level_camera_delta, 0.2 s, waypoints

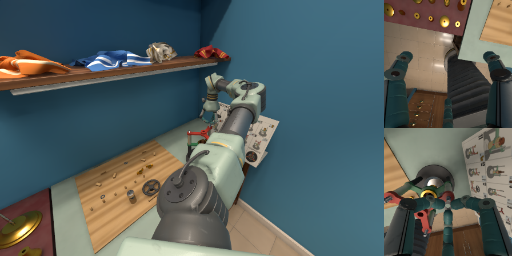R 110 403 695, 0 100 0, 100 0 -6, 13, tips 0 -15 133, 13 7 132, -13 8 132. L -423 310 -20, 0 100 0, 10 0 99, 142, tips 0 82 147, 71 -41 147, -71 -41 147. Base. Head -84 32. Camera 635, 0 53 85, 100 0 0

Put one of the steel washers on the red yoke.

R501510501500500500487t500516487i479489482m518488483 L500500500 B500500500
